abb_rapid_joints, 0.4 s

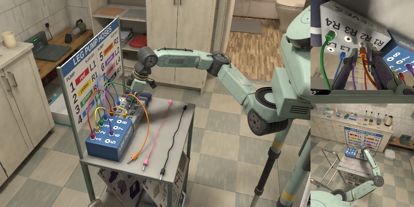R joints 62 97 -73 97 94 -85 17, 802 -81 110, 34 13 -93, -34 94 0, 22. Torso joints 600. Camera 479 859 858, 17 -78 -60, -98 -20 -1
MoveAbsJ [61.7,97.4,-73.1,97.2,93.5,-84.9,17.3], vmax, fine, tool0;
g_MoveTo 21.8;
Set_torso [600.4];

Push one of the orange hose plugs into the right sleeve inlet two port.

MoveAbsJ [57.0,100.7,-75.2,90.1,97.4,-90.7,15.2], vmax, fine, tool0;
Set_torso [597.9];
